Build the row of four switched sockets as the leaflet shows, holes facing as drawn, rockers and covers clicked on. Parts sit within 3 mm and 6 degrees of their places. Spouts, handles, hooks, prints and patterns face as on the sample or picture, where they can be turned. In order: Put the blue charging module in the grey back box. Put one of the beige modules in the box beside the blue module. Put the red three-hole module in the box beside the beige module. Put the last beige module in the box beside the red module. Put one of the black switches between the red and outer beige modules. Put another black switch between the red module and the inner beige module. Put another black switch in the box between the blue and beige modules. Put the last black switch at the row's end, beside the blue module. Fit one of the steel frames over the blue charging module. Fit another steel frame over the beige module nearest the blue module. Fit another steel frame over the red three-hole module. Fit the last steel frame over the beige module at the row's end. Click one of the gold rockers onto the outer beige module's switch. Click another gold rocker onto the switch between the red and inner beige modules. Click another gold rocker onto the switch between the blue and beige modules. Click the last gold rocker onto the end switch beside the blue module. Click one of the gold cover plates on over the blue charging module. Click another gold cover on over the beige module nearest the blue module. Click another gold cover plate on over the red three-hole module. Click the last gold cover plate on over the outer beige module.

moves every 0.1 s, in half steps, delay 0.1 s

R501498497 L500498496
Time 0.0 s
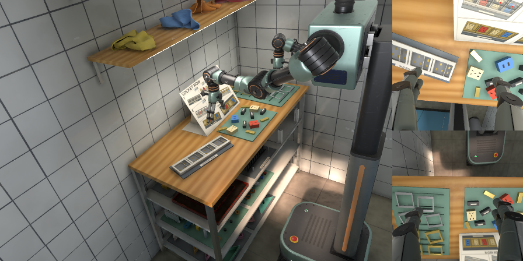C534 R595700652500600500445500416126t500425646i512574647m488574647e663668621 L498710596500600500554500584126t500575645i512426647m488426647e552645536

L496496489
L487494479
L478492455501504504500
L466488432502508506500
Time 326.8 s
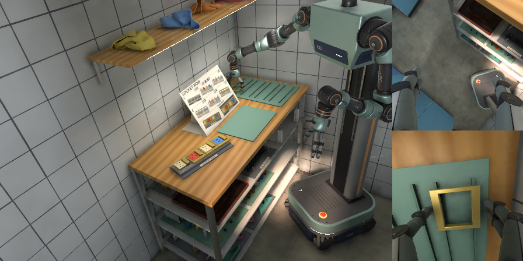C534 R536745737500600500425500566097t500442645i512556646m488556646e602655705 L596710505472595491504511599126t500575645i512426647m488426647e681690528

Ri500488500
Ri500495500m500494500
Rt500500501i500497500m500496500
Rt500511501i500489500m500487500
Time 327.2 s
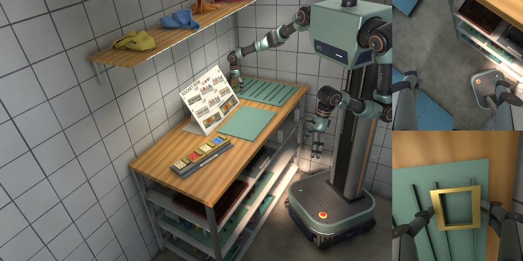C534 R536745737500600500425500566083t500449645i512549646m488549646e602655705 L596710505472596491504511599126t500575645i512426647m488426647e681690528

Rt500523499i500480499m500479499
Rt500528497i500479498m500478498
Rt500532495i500477497m500475497
Ri500477497
R504496499
R504484499t500530496i500476497
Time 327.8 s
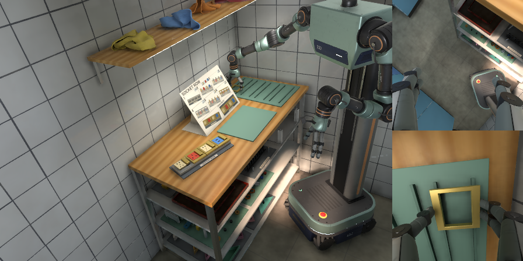C534 R536745737500600500425500566080t500450645i512546647m488547646e602655705 L596710505472596491504511599126t500575645i512426647m488426647e681690528

R505466496500498500500
R515442483499490496500
R527432465499480492500
R533444452496468484500
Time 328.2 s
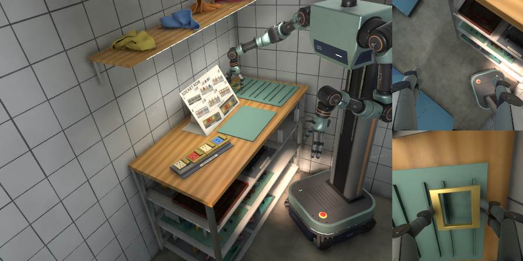C534 R538737735502600500422501563080t500450645i512546647m488547646e606650710 L596710505472596491504511599126t500575645i512426647m488426647e681690528

R532468444494460479500
R529482428495466476500
R532490412498482479500
R533494405504512488500
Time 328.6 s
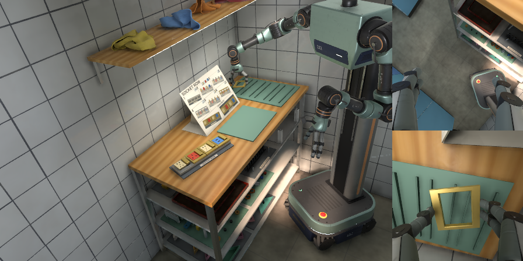C534 R544731722516599499411515542080t500450645i512546647m488547646e609644714 L596710505472596491504511599126t500575645i512426647m488426647e681690528

R533496405510540494500
R527496412513558499500
R520496415514566503500
R512498418514570507500
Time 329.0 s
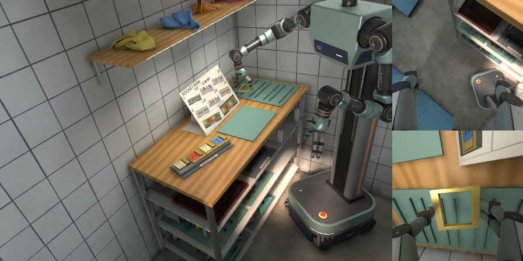C534 R550730702520598501428514568080t500450645i512546647m488547646e612645715 L596710505472595490504511599126t500575645i512426647m488426647e681690528

R505498421513568510500
R497496417510568513500
R490496416508566514500
R478498412506564515500
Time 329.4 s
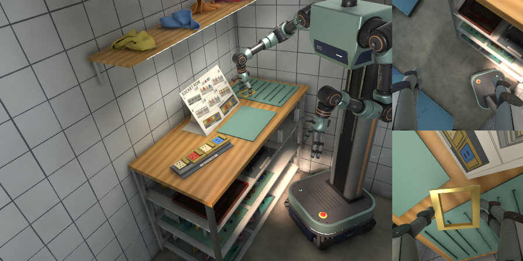C534 R550730685513599501468503595080t500450645i512546647m488547646e614651712 L596710505472596491504511599126t500575645i512426647m488426647e681690529

R469498407504562516500
R460496410501552514500
R456496416499540513500
R464498437499522509500
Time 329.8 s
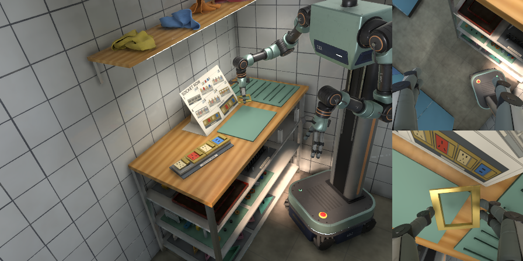C534 R542730666502600500509499600080t500450645i512546647m488547646e614668699 L596710505472596490504511599126t500575645i512426647m488426647e681690529

R480498461
R493498481
hold
hold
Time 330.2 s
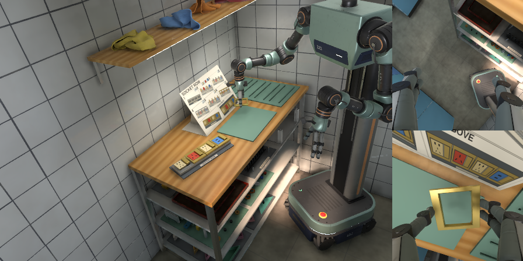C534 R537730659500600500515500599080t500450645i512546647m488547646e612676688 L596710505472596491504511599126t500575645i512426647m488426647e681690529

hold
hold
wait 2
R503500501
hold
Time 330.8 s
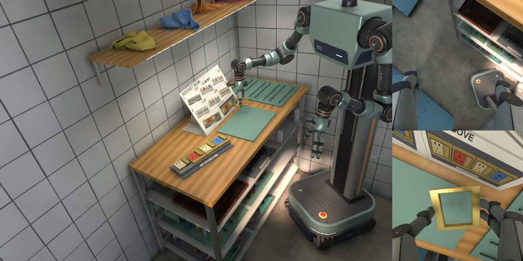C534 R537730659500600500514500599080t500450645i512546647m488547646e612676688 L596710505472596491504511599126t500575645i512426647m488426647e681690528

hold
hold
B502501501
B509505504
B519510509
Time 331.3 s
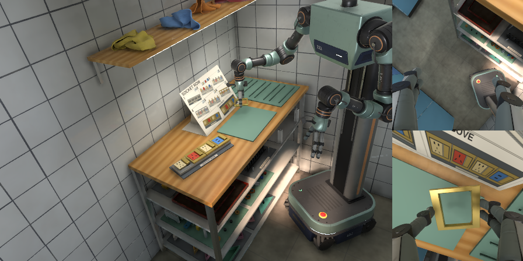C534 R537731659500600500514500599080t500450645i512546647m488547646e612676688 L596710505472595490503511599126t500575645i512426647m488426647e681690528

B528516513
B537522517
B545527521
R497498493 B550529524
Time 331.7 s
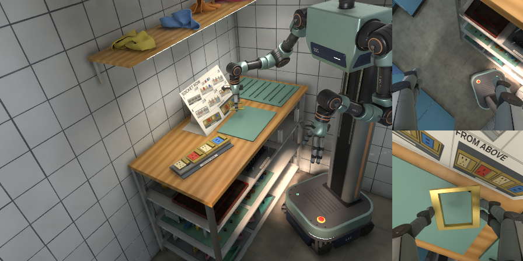C534 R527731646499600500511500599080t500450645i512546647m488547646e600676676 L592710494472595489500511599126t500575645i512426647m488426647e675690519

B554531526
B558534528
B558535529
B558535529
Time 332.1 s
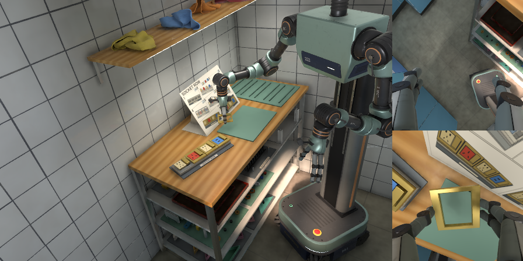C534 R506731614500600500503500600080t500450645i512546647m488547646e577676650 L582710468473595487492511599126t500575645i512426647m488426647e664690500

B555533527
B553531525
B547527523
B541524520
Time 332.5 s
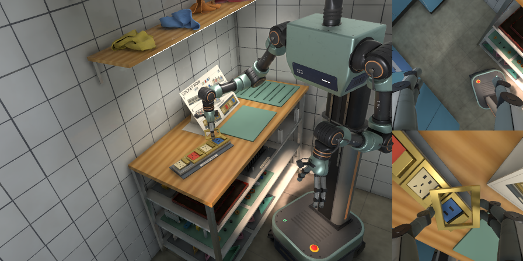C534 R487731579500600500495500600080t500450645i512546647m488547646e555676622 L574711439474596486484511598126t500575645i512426647m488426647e654690479

B532519516
B523513511
B515508507
hold
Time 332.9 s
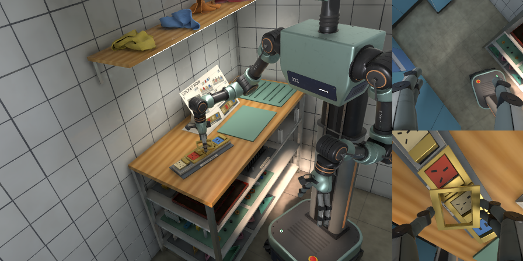C534 R477731557500600501490499600080t500450645i512546647m488547646e542676604 L571711421475596484480510597126t500575645i512426647m488426647e649690466

hold
hold
hold
hold
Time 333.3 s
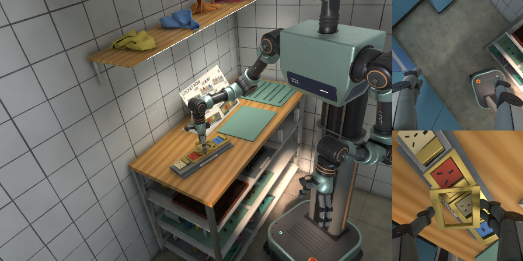C534 R476731556500600500490500599080t500450645i512546647m488547646e541676602 L571710421475595484479511597126t500575645i512426647m488426647e648690464

hold
hold
hold
hold
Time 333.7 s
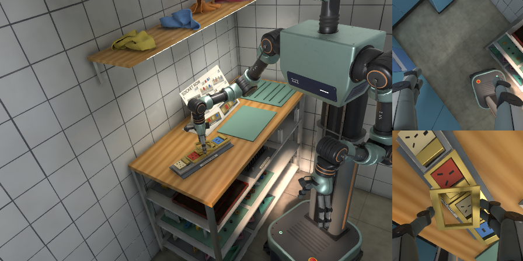C534 R476731555500600500490500599080t500450645i512546647m488547646e541676601 L571710420475596484479511597126t500575645i512426647m488426647e647690464

hold
R491498493500498500500
R475498482500492500500
R453498469500478500500
